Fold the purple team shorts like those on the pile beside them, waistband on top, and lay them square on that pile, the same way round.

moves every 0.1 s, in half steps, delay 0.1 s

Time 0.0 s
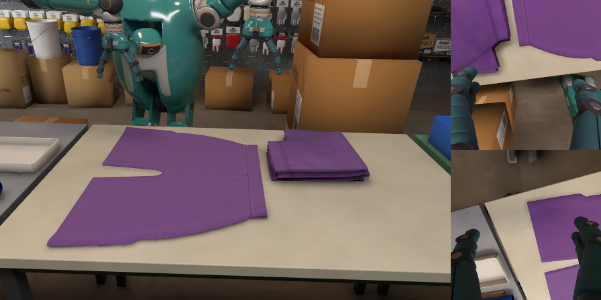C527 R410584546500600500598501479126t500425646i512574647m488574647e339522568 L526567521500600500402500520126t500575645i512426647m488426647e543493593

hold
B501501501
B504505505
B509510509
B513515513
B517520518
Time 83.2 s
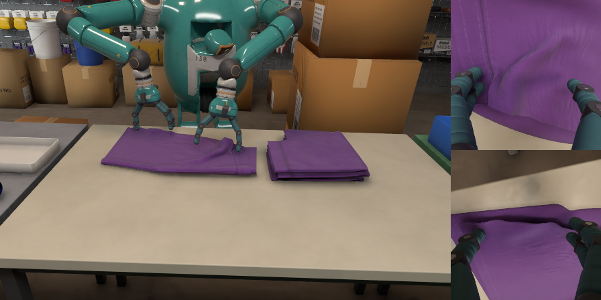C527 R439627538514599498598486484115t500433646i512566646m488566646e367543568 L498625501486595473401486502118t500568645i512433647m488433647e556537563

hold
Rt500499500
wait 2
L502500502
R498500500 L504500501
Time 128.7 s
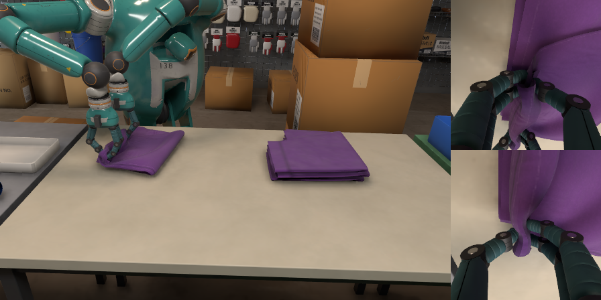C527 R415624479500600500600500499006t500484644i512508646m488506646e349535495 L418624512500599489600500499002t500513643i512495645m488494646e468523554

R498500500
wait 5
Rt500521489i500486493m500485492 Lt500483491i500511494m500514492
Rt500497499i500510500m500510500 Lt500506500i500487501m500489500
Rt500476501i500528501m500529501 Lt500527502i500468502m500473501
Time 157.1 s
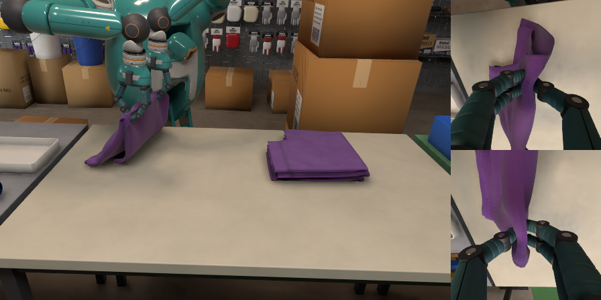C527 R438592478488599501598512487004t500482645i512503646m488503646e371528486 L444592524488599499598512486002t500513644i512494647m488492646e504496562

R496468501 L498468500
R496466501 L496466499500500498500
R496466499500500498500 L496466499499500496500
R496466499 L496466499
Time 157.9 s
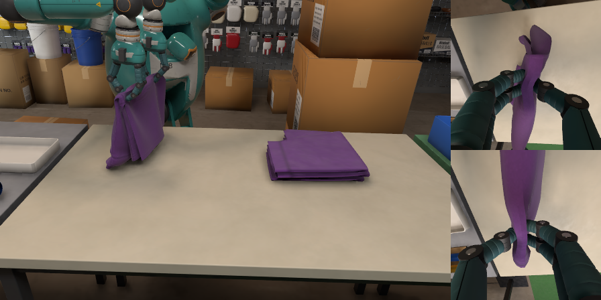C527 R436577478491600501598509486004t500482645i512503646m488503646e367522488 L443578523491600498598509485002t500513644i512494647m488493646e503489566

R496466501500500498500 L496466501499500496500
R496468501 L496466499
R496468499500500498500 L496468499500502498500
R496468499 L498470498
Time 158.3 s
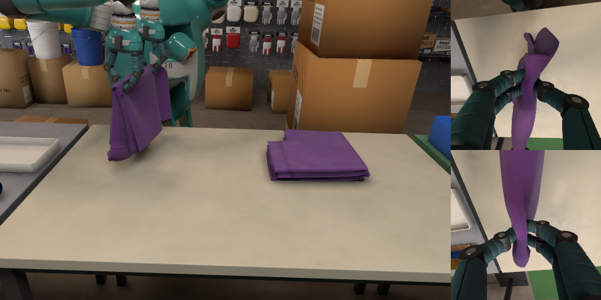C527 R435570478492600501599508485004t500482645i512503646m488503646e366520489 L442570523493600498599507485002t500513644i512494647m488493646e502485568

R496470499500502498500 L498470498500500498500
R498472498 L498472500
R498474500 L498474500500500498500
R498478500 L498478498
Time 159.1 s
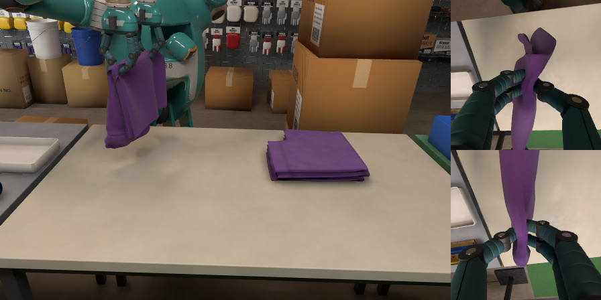C527 R434559477495600501599505484004t500482645i512503646m488503646e365516490 L441559523495600497599505484002t500513644i512494647m488493646e500481570

R500496500 L500498500
hold
hold
hold
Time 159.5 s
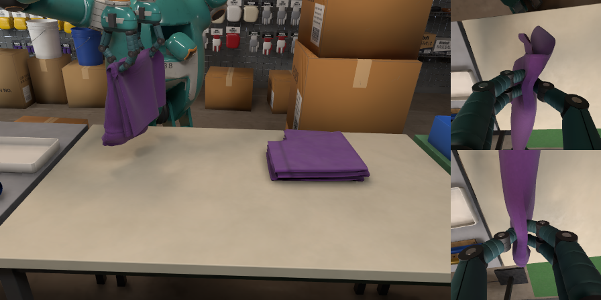C527 R434558477495600501599505484004t500482645i512503646m488503646e365516490 L441558523495600497599505484002t500513644i512494647m488493646e500481570

hold
hold
hold
hold
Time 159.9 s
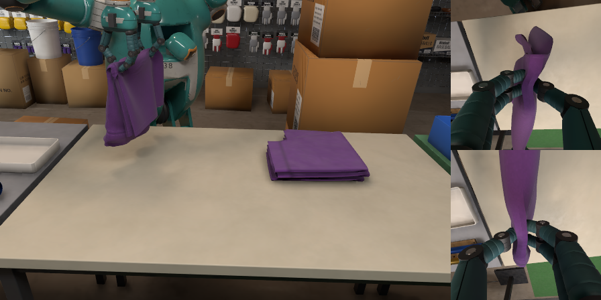C527 R434558477495600501599505484004t500482645i512503646m488503646e365516490 L441558523495600497599505484002t500513644i512494647m488493646e500481570

hold
hold
hold
hold
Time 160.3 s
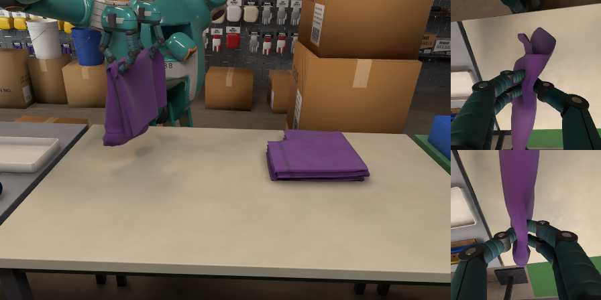C527 R434558477495600501599505484004t500482645i512503646m488503646e365516490 L441558523495600497599505484002t500513644i512494647m488493646e500481570

hold
hold
hold
hold
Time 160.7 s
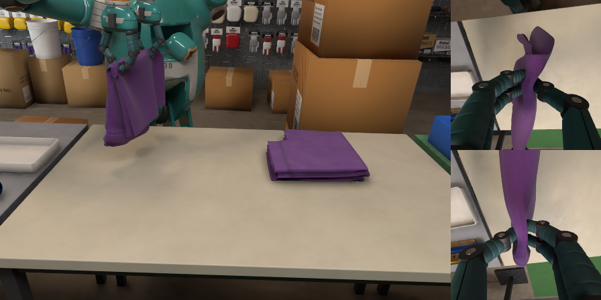C527 R434558477495600501599505484004t500482645i512503646m488503646e365516490 L441558523495600497599505484002t500513644i512494647m488493646e500481570

hold
hold
hold
hold
hold
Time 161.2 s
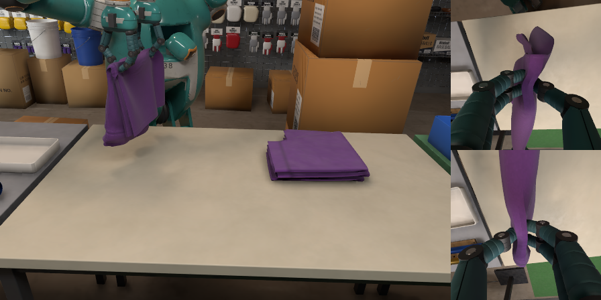C527 R434558477495600501599505484004t500482645i512503646m488503646e365516490 L441558523495600497599505484002t500513644i512494647m488493646e500481570

hold
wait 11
B501501501
B505505502
B511510504
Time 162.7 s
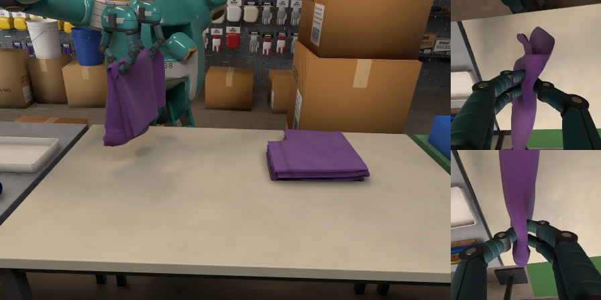C527 R434558477495600501599505484004t500482645i512503646m488503646e365516490 L441558523495600497599504485002t500513644i512494647m488493646e500481570

B516515507
B521520510
B525524511
B529527513
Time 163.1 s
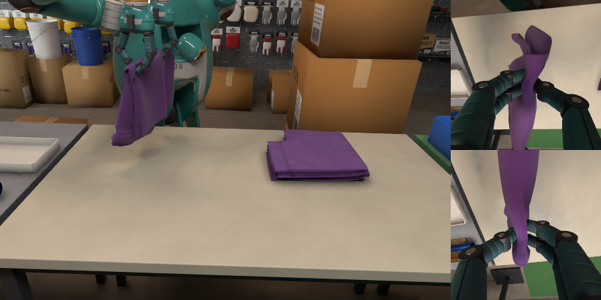C527 R447558475495600501599505487004t500482645i512503646m488503646e376516487 L454558521495600497599504487002t500513644i512494647m488493646e510481570

B532531514
B535534516
B536535517
B537536517
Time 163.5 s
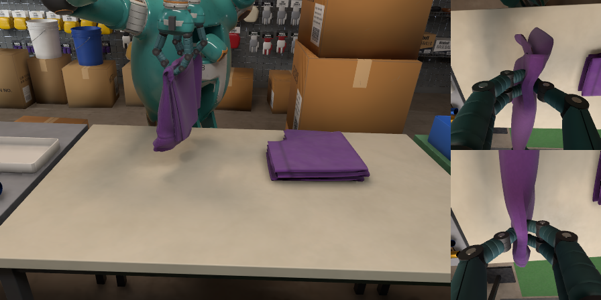C527 R473558472495600500599505491004t500482645i512503646m488503646e400516481 L477558518495600497600505491002t500513644i512494647m488493646e530481570

B538537517
B539537517
B538536517
R500500500 B536535516
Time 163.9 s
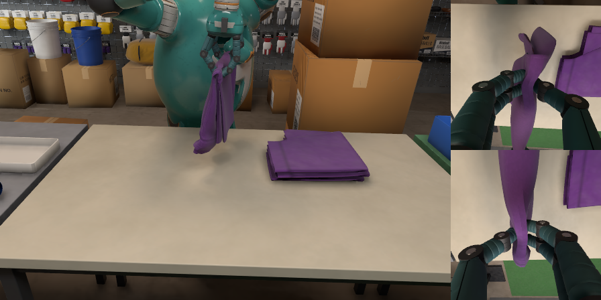C527 R503558470495600500600505496004t500482645i512503646m488503646e430516475 L505558516495600497600505497002t500513644i512494647m488493646e555481571

B533532515
B531529514
B528526513
B524523511
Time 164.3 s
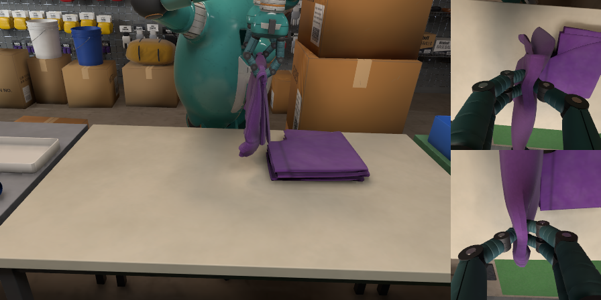C527 R529558470495600500600505501004t500482645i512503646m488503646e457516471 L529558516495600497600505501002t500513644i512494647m488493646e577481572

B519519509
B514514506
B509508504
B504503502
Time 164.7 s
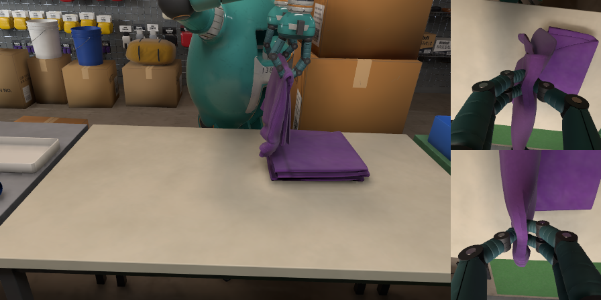C527 R544558470494600500600506503004t500482645i512503646m488503646e473516469 L542558516495600496600505504002t500513644i512494647m488493646e590481574

hold
hold
hold
hold
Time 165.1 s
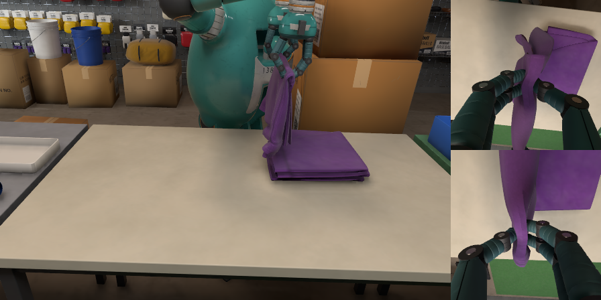C527 R544558470495600500600505504004t500482645i512503646m488503646e474516469 L542558516496600496600505504002t500513644i512494647m488493646e591481574

hold
hold
hold
hold
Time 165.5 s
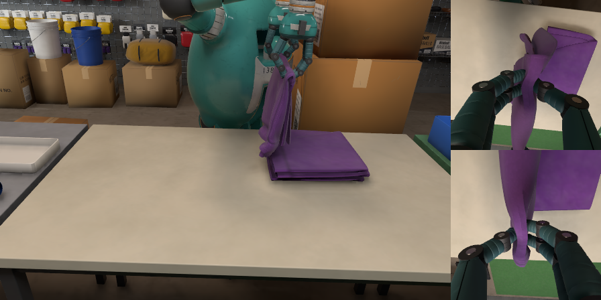C527 R544558470495600500600505504004t500482645i512503646m488503646e474516469 L542558516496600497600505504002t500513644i512494647m488493646e591481574

hold
R500500500
hold
hold
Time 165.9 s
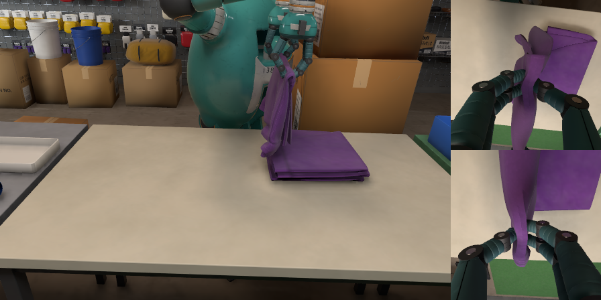C527 R544558470495600500600505504004t500482645i512503646m488503646e474516469 L542558516496600496600505504002t500513644i512494647m488493646e591481574

hold
hold
hold
hold
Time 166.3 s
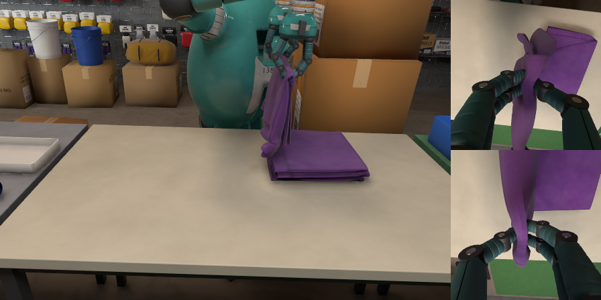C527 R544558470495600500600505504004t500482645i512503646m488503646e474516469 L542558516496600496600505504002t500513644i512494647m488493646e591481574

hold
hold
hold
hold
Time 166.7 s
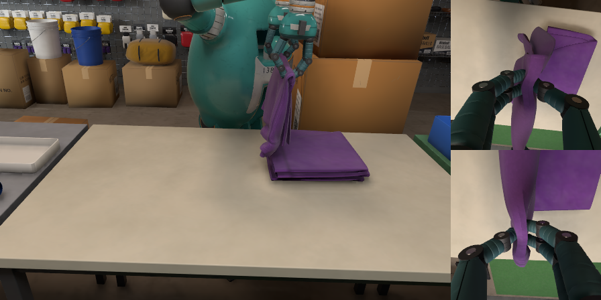C527 R544558470495600500600505504004t500482645i512503646m488503646e474516469 L542558516496600496600505504002t500513644i512494647m488493646e591481574

hold
hold
hold
hold
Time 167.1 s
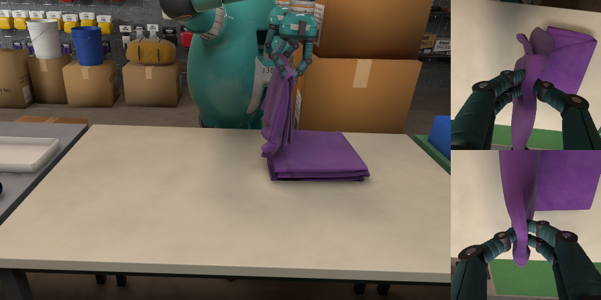C527 R544558470495600500600505504004t500482645i512503646m488503646e474516469 L542558516496600496600505504002t500513644i512494647m488493646e591481574

hold
hold
hold
hold
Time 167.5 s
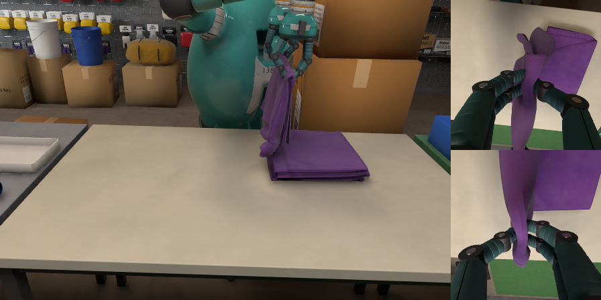C527 R544558470495600500600505504004t500482645i512503646m488503646e474516469 L542558516496600496600505504002t500513644i512494647m488493646e591481574

hold
hold
hold
hold
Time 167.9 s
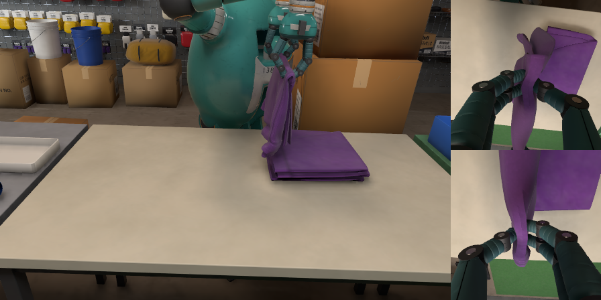C527 R544558470495600500600505504004t500482645i512503646m488503646e474516469 L542558516496600496600505504002t500513644i512494647m488493646e591481574

hold
hold
hold
hold
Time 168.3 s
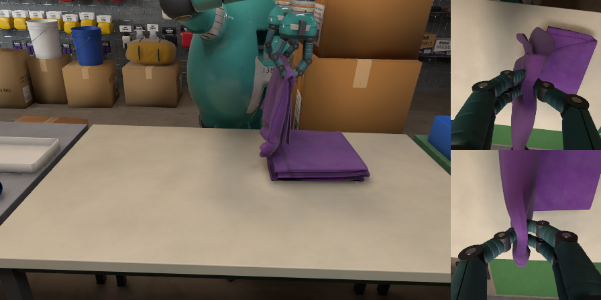C527 R544558470495600500600505504004t500482645i512503646m488503646e474516469 L542558516496600496600505504002t500513644i512494647m488493646e591481574

hold
hold
hold
hold
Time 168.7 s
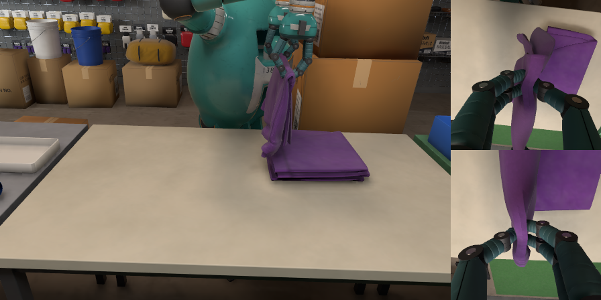C527 R544558470495600500600505504004t500482645i512503646m488503646e474516469 L542558516496600496600505504002t500513644i512494647m488493646e591481574

hold
hold
hold
hold
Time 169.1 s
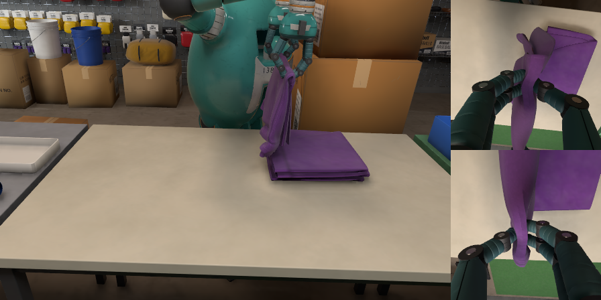C527 R544558470495600500600505504004t500482645i512503646m488503646e474516469 L542558516496600496600505504002t500513644i512494647m488493646e591481574

hold
hold
hold
hold
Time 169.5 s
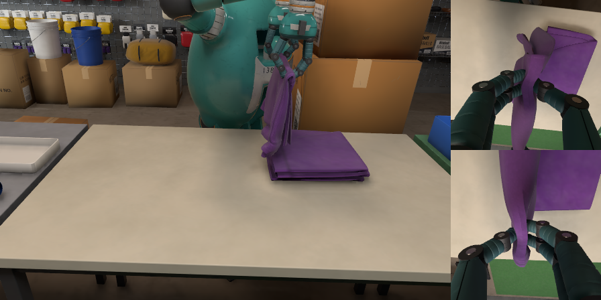C527 R544558470495600500600505504004t500482645i512503646m488503646e474516469 L542558516496600496600505504002t500513644i512494647m488493646e591481574

hold
hold
hold
hold
